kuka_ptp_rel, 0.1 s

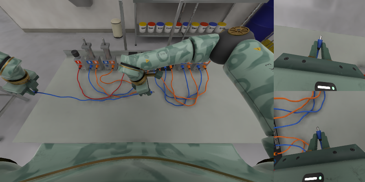R joints 97 8 -105 102 -138 124 -44, 397 -62 103, 4 -41 -91, -100 -9 0, 14. L joints 111 84 -120 107 -147 99 -99, 398 555 103, 3 41 -91, 99 -10 -1, 14. Torso joints 318. Base. Head 0 58. Camera 142 0 520, 53 0 -85, 0 -100 0

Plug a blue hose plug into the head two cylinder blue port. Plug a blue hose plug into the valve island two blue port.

R: PTP_REL {A1 0.86, A2 -0.85, A3 -0.89, A4 -1.73, A5 -0.17, A6 -2.09, A7 -3.82}
R: GRIP(0.5)
L: PTP_REL {A1 -0.71, A2 -2.38, A3 0.41, A4 -0.35, A5 0.75, A6 -1.75, A7 -1.12}
L: GRIP(0.5)
